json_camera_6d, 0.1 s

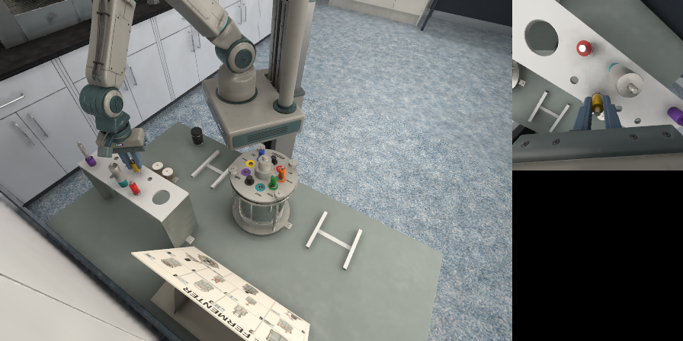R -361 -18 778, -3 63 77, -99 8 -11, 16. Base. Camera 840, 3 -64 -77
{"arm": {"position": [-0.361, -0.018, 0.778], "rotation": [0.132, 0.770, -0.624, -0.991, 0.084, -0.106], "gripper": 0.016}, "base": [0.000, 0.000, 0.000]}

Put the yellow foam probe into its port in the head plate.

{"arm": {"position": [-0.361, -0.039, 0.753], "rotation": [0.132, 0.770, -0.624, -0.991, 0.083, -0.107], "gripper": 0.000}, "base": [0.000, 0.000, 0.000]}
